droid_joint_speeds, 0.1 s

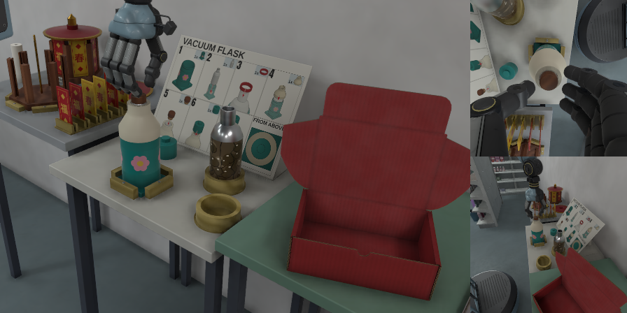R joints -23 56 -40 117 66 36 138, 607 -84 231, -3 1 -100, -93 37 3, 43, tips 0 -34 176, 30 32 178, 0 32 178, -30 31 178. Torso joints 784. Camera -378 -563 622, 86 21 -47, 27 -96 6

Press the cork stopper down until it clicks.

[0.00, 0.00, 0.00, 0.00, 0.00, 0.00, 0.00, 0.77, 0.000, 0.030, 0.000, 0.000, -0.030, 0.000, 0.000, -0.043, -0.001, 0.000, -0.040, 0.000, 0.000]
